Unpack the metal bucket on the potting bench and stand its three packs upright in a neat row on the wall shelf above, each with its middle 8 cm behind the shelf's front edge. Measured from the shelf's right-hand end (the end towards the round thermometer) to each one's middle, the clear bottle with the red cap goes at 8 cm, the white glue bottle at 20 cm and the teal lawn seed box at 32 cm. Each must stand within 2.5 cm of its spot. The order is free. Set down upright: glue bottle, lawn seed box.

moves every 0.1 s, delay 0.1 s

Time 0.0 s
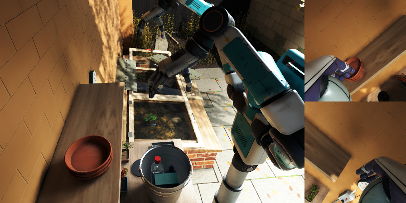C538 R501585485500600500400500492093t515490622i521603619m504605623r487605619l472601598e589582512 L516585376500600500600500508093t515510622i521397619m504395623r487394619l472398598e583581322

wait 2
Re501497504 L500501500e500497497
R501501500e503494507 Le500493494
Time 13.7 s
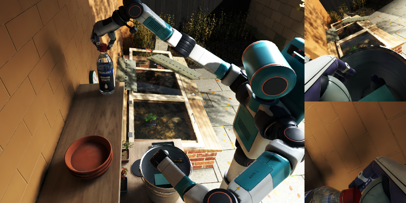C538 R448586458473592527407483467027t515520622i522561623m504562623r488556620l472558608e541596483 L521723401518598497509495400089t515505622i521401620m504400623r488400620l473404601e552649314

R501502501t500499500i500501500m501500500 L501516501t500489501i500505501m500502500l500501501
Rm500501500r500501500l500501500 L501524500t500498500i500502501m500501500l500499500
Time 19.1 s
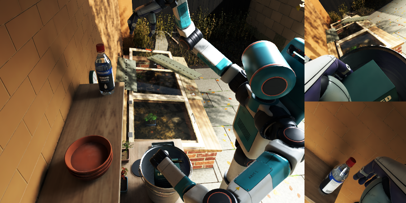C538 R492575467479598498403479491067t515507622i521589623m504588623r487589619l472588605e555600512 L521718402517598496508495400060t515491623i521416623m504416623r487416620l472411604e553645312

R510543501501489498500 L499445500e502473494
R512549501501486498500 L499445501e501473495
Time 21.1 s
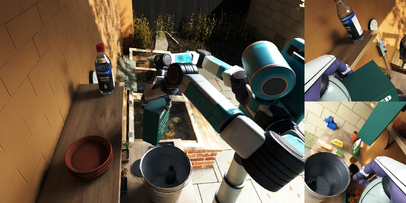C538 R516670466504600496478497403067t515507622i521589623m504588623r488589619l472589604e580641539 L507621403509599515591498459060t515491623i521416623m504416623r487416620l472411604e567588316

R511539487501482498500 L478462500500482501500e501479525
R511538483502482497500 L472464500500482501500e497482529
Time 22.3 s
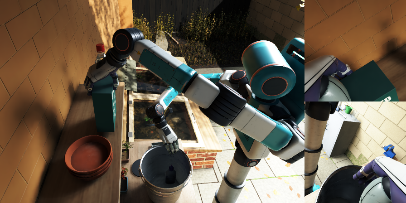C538 R530716427514599509553500415067t515507622i521589623m504588623r488589619l472589604e551667509 L457601401499598518600500508060t514490623i521416623m504416623r488415620l472408603e551587360

R503515495499498501500 L500505499e500502496
R503504499 Ll500501501
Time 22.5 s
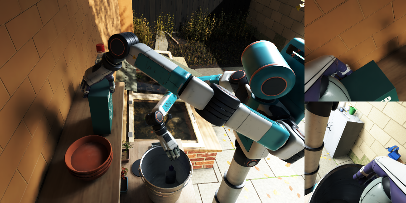C538 R531723424515598510557500418067t515507622i521589623m504588623r488589619l472589604e550671505 L455604401498598518600500508060t514490623i521416623m504416623r488415620l472406602e549589361

R501499500500500500500
R500499500
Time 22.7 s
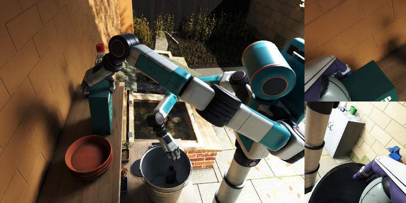C538 R531724424514599510557500418067t515507622i521589623m504588623r488589619l472589604e550671505 L455604401498598517600500508060t514490623i521416623m504416623r488415620l472406602e549589360

R500501500t500501500i500499500m500498500r500498500l500499500 L501501500t502474495i500514500m500508499r500503500l500501500
R501510500t500504500i500495500m500495500r500495500l500496501 L501502500t500491499i500505500m500503500r500501500l500499500
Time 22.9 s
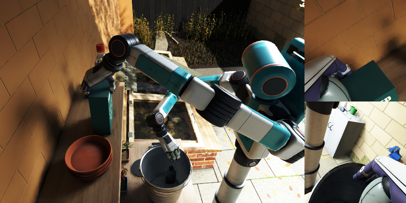C538 R531723424514598510557500418067t515507622i521589623m504588623r488589619l472589604e550671505 L455604401498598517600500508060t514490623i521416623m504416623r488415620l472407603e549589360

R501521500t500508500i500492500r500495500l500495502e501505498 Lt500501500i500499500m500499500r500499500
R501529500t500505500i500495500m500495500r500495500l500494502
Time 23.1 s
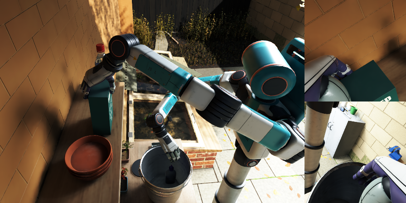C538 R531727424515598510557500418062t515509622i521585623m504585623r488586619l472587605e550672504 L455604401498598517600501508061t514491623i521415623m504415623r488414620l472407603e549589360

R500533500t500502500i500495500m500495500r500495500l500495501 Lm500499500r500499500l500499499
R500536499m500495500r500495500l500498500 L501502500t499500500i500500501r500499500
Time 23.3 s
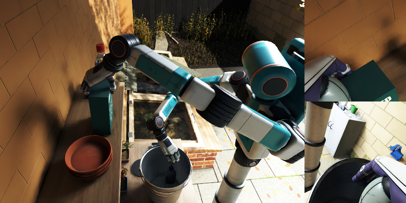C538 R531734424515598510557500418054t515513622i521582623m504583623r488583619l472583606e551675503 L455604401498598517600501508065t514493622i521413623m504414623r488414620l472406602e549589360

R501537500t500501500l500498500 Lt500502500i500498500m500497500r500497500l500497499
R501536500t500503500 Lt500506500i500494499m500493500r500493500l500495498
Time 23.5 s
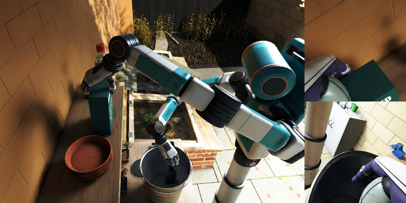C538 R531742424515598510557500418052t515513622i521579623m504579623r488580619l472582606e552679501 L455605401498598517600501508066t514494622i521412623m504413623r488413620l472405602e549589360

R501533500t500502500m499500500 Lt501509499i500490498m500491500r500490500l500494497
R500527500t500507499i500495500m500498500 L499494500500500501500t501509499i500486496m500490500l500495497
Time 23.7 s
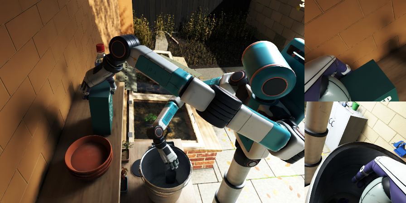C538 R531748424515598510557500418050t515514622i521579623m504579623r488579619l472581606e552681500 L455605401498598517600501508070t514496623i521410623m504411623r488410620l472403601e549589360

R500522500t499500500i500499500m500500501 L498487500500500503500t501507500i500487496m500493500r500492500
R501517500t500503500i500498500m500499500 L500480500500500506500i500491497
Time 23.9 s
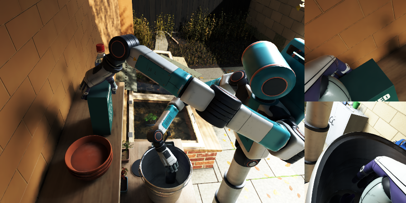C538 R531755424515598510557500418047t516516622i521578623m504578623r488579619l472580606e553683498 L455604401498598517600501508084t515502622i521402621m504404623r488404620l472400599e549589360

R502513500t500499501i500502500m500501500l501498501 L502476501499500507500t500501500i500498499m500498500
R501506500 L503476500499500505500i500505502
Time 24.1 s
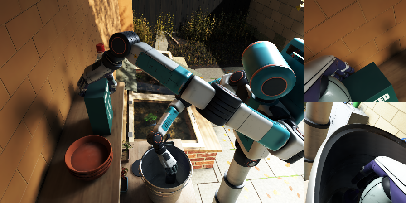C538 R531760424515598510557500418045t515517622i521577623m504578623r488579619l472580606e554686496 L454598401492598517599507508093t515505622i521394618m504401623r487399620l472398598e551587361

Rt500499500 L501480500500500503500i500507502
Rl500501500 L500488500500500502500i500505502r500501500
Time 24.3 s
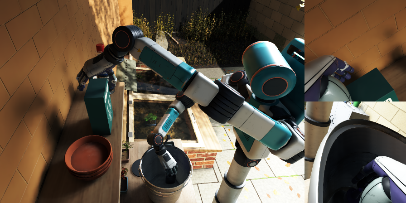C538 R531761424514598510557500418046t515517622i521578623m504578623r488579619l473579607e554686496 L455595401489598516599509508092t515505622i521396619m504400623r488399620l472398598e551586362

Ll500501501
hold
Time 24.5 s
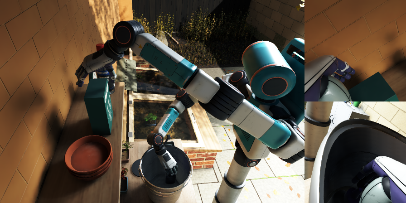C538 R531761424514598510557500418047t515517622i521578623m504579623r488579619l473579607e554686496 L455592401488598516599511508090t515505622i521400620m504400623r488399620l472398598e552585364

Rl500501500 Ll500502501
Ll500502501
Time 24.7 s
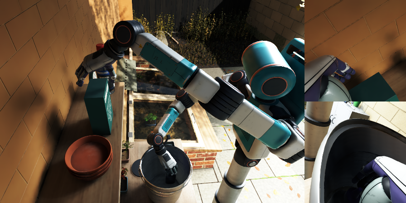C538 R531761424514598510557500418047t515517622i521578623m504579623r488579619l473580607e554686496 L455592400488598516599511508089t515505622i521401620m504400623r488400620l472399599e552585364

Ll500502501
R499500500 L500500501
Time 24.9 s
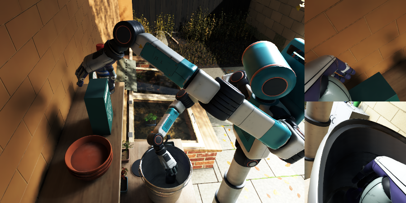C538 R531761424514598510557500418047t515517622i521578623m504579623r488579619l473580607e554686496 L455592400488598516599511508089t515505622i521401620m504400623r488400620l472400599e552585364

R499501500
R500500500
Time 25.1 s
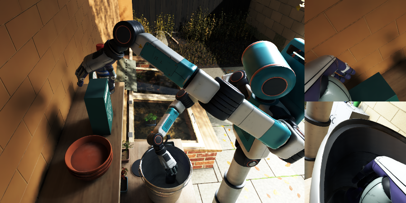C538 R531761424514598510557500418047t515517622i521578623m504579623r488579619l473580607e554686495 L455592401488598516599511508089t515505622i521401620m504400623r488400620l472401600e552585364

hold
L501499501
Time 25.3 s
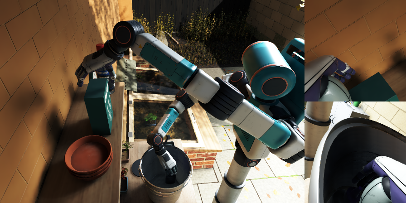C538 R531761424514598510557500418047t515517622i521578623m504579623r488579619l473580607e554686495 L454592401488598516599511508089t515505622i521401620m504400623r488400620l472401600e551586364

hold
R500500500t500503500i500496500m500496500r500497500l500497501 L507499497
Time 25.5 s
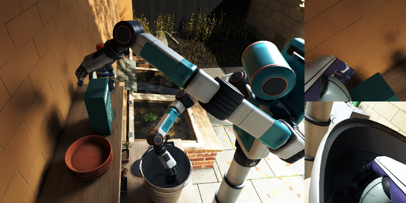C538 R531761424514598510557500418047t515517622i521578623m504579623r488579619l473580607e554686495 L455592401488598516599511508089t515505622i521401620m504400623r488400620l472401600e551586364

R500501500t500507500i500493500m500493500r500493500l500493501 L519499490e512486461
R501501499t500510500i500490500m500490500r500490500l500490501 L530499481e519482448
